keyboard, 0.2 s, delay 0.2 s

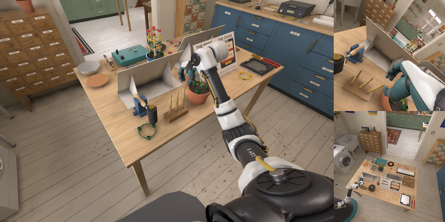R 97 442 595, -3 100 5, -58 -6 81, 23, tips 15 29 123, 24 67 125, 7 67 125, -10 40 66, -21 40 59. Base. Head -27 47. Camera 671, 1 74 67, 100 -1 0

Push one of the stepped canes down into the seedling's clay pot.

> f30 x19 index 0 -1 0 middle 1 -1 0 ring 0 0 -1 little 0 0 -1
